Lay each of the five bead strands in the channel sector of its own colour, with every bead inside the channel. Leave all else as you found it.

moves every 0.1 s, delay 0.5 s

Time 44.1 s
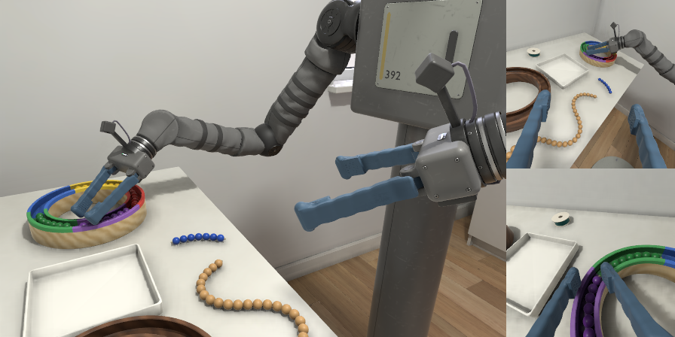C521 R413590412451553430418500557034e509577505 L521548355425546547549492587124e650533305

R508496500500499500500
R517491499500497500500
R532487499500495500500
R544487498500494500500
R555493496500493500500
R561499495500493500500
R563507494500493499500
R563512494500494499500e539510515
R559516495500494499500e540511512
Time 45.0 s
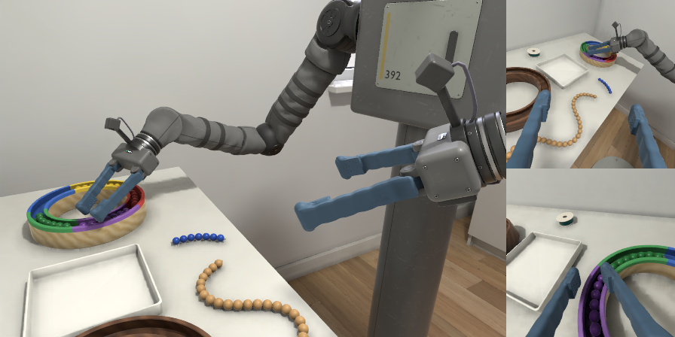C521 R417587412453553429417500555034e510577508 L521548355425546547549492587124e650533305

R553519495500495500500e540510509
R542519496e533507508
R531517497500497500500e525504507
R518511499
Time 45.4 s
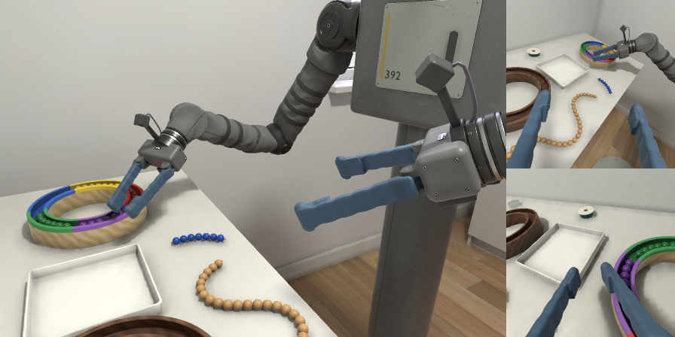C521 R438587411459553426413500549034e521579516 L521548355425546547549492587124e650533305

hold
R503502500
hold
hold
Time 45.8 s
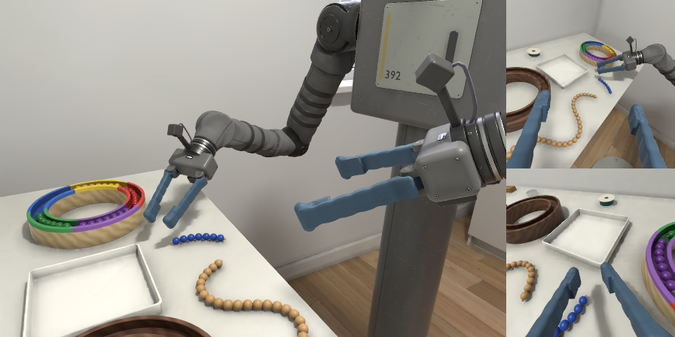C521 R453592410462553424411500545034e531582518 L521548355425546547549492587124e650533305

R500500500
R500503500
R500509501
R500515501
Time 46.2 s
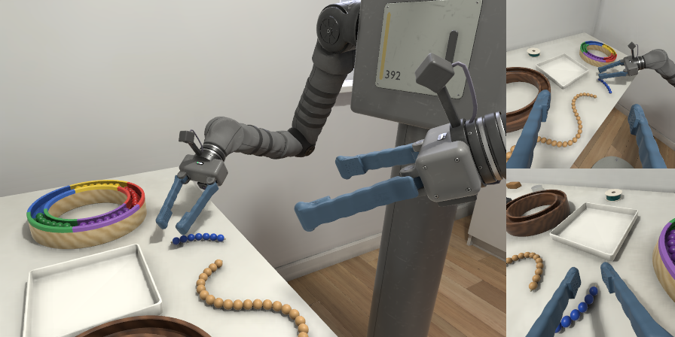C521 R457594409463553424410500543034e535582519 L521548355425546547549492587124e650533305

R500519501
R500517501
R500514500
R500509500
hold
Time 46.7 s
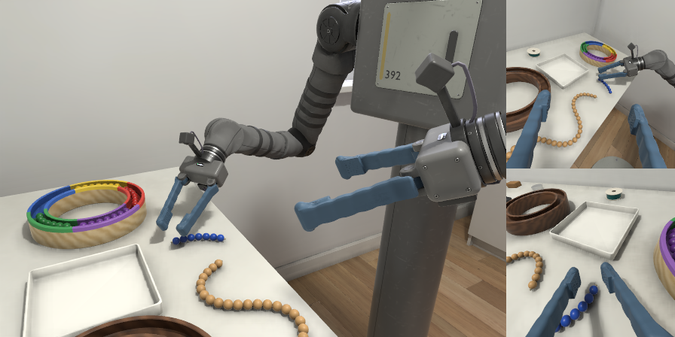C521 R457596409463553424410500543034e535582519 L521548355425546547549492587124e650533305

hold
hold
R500500500500500500477
hold
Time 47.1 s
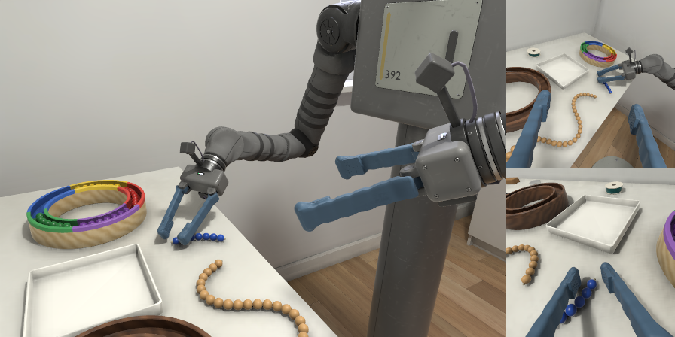C521 R457601410463553424410500543034e537583519 L521548355425546547549492587124e650533305

hold
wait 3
R500500500500500500497
hold
R500500500500500500497
